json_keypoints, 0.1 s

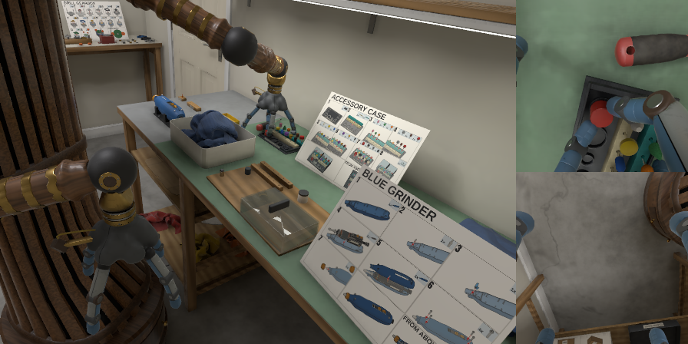R 503 -303 57, 0 0 -100, 0 100 0, 195, tips 0 -110 179, 109 0 179, 0 109 179, -109 0 179. L 493 681 38, -6 3 -100, -40 92 5, 23, tips 0 21 178, 116 0 177, 0 -22 179, -115 0 177. Base. Camera 903 -734 663, -26 83 -50, 94 34 7
{"right": {"points": [503.1, -302.9, 176.8, 502.9, -410.5, 56.7, 502.8, -195.1, 56.9], "thumb": [0.0, -109.6, 178.9], "index": [109.4, 0.0, 179.0], "middle": [0.0, 109.4, 179.0], "ring": [-109.4, 0.0, 179.0]}, "left": {"points": [500.3, 677.1, 157.9, 484.5, 700.8, 39.4, 501.7, 661.2, 37.0], "thumb": [0.0, 21.2, 178.4], "index": [116.1, 0.1, 177.1], "middle": [-0.1, -21.7, 178.7], "ring": [-115.0, 0.2, 177.0]}, "base": [0.0, 0.0, 0.000]}

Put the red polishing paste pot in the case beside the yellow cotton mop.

{"right": {"points": [502.9, -302.8, 176.9, 502.8, -410.3, 56.8, 502.8, -194.9, 57.0]}, "left": {"points": [501.4, 678.2, 155.6, 488.6, 695.0, 36.6, 499.8, 669.1, 35.1], "thumb": [0.0, 15.6, 175.7], "index": [115.7, 0.1, 177.2], "middle": [0.0, -13.8, 174.8], "ring": [-115.0, 0.2, 176.9]}, "base": [0.1, -0.1, 0.000]}
